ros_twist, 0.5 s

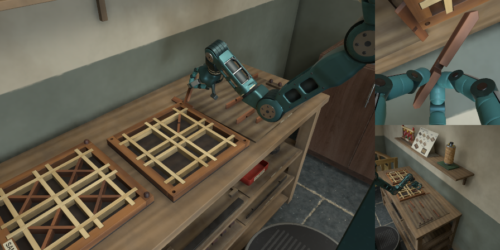R 654 33 156, 78 5 -63, 48 59 64, 6, tips 0 -18 152, 7 4 151, -7 4 152. Base. Camera -98 803 745, 57 -56 -60, -70 -71 0

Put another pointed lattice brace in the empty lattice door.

twist: {linear: {x: -0.140, y: 0.143, z: -0.048}, angular: {x: -0.85, y: 0.35, z: 1.07}}
gripper: {position: 0.000}
thumb: {thumb_x: 0.000, thumb_y: 0.000, thumb_z: 0.000}
index: {index_x: 0.000, index_y: 0.000, index_z: 0.000}
middle: {middle_x: 0.000, middle_y: 0.000, middle_z: 0.000}
cmd_vel: {linear: {x: 0.000, y: 0.000}, angular: {z: 0.000}}
